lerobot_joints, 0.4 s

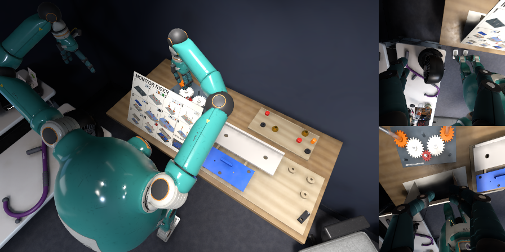R joints 120 37 -73 72 -73 102 -9, 498 -18 1143, 2 -1 -100, -31 -95 0, 27, tips 0 -23 145, 12 21 146, -12 22 146. L joints 148 104 -102 104 -61 115 -58, 327 411 1217, 0 -1 -100, 0 -100 1, 126, tips 0 75 145, 12 -74 147, -12 -74 147. Torso joints 466. Base. Camera -88 -404 1876, 46 28 -84, 48 -87 -3
{"right_j1.pos": 120.0, "right_j2.pos": 36.9, "right_j3.pos": -72.9, "right_j4.pos": 71.6, "right_j5.pos": -72.6, "right_j6.pos": 101.7, "right_j7.pos": -8.6, "right_grip.pos": 21, "right_thumb_x.pos": 0.0, "right_thumb_y.pos": -22.8, "right_thumb_z.pos": 145.3, "right_index_x.pos": 11.5, "right_index_y.pos": 21.0, "right_index_z.pos": 146.5, "right_middle_x.pos": -11.5, "right_middle_y.pos": 21.7, "right_middle_z.pos": 146.2, "left_j1.pos": 148.3, "left_j2.pos": 104.4, "left_j3.pos": -102.0, "left_j4.pos": 103.8, "left_j5.pos": -61.0, "left_j6.pos": 114.8, "left_j7.pos": -58.2, "left_grip.pos": 100, "left_thumb_x.pos": 0.0, "left_thumb_y.pos": 75.1, "left_thumb_z.pos": 145.4, "left_index_x.pos": 11.5, "left_index_y.pos": -74.0, "left_index_z.pos": 146.6, "left_middle_x.pos": -11.5, "left_middle_y.pos": -74.0, "left_middle_z.pos": 146.6, "t1.pos": 465.7, "forward.pos": 0.0, "left.pos": 0.0, "turn_left.pos": 0.0}

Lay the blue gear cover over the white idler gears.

{"right_j1.pos": 120.0, "right_j2.pos": 37.0, "right_j3.pos": -72.9, "right_j4.pos": 71.5, "right_j5.pos": -72.6, "right_j6.pos": 101.8, "right_j7.pos": -8.6, "right_grip.pos": 21, "right_thumb_x.pos": 0.0, "right_thumb_y.pos": -22.3, "right_thumb_z.pos": 145.3, "right_index_x.pos": 11.5, "right_index_y.pos": 21.2, "right_index_z.pos": 146.4, "right_middle_x.pos": -11.5, "right_middle_y.pos": 20.9, "right_middle_z.pos": 146.1, "left_j1.pos": 148.3, "left_j2.pos": 104.3, "left_j3.pos": -102.0, "left_j4.pos": 103.7, "left_j5.pos": -60.9, "left_j6.pos": 114.9, "left_j7.pos": -58.2, "left_grip.pos": 100, "left_thumb_x.pos": 0.0, "left_thumb_y.pos": 75.1, "left_thumb_z.pos": 145.4, "left_index_x.pos": 11.5, "left_index_y.pos": -74.0, "left_index_z.pos": 146.6, "left_middle_x.pos": -11.5, "left_middle_y.pos": -74.0, "left_middle_z.pos": 146.6, "t1.pos": 465.7, "forward.pos": 3.3, "left.pos": -0.6, "turn_left.pos": 0.0}
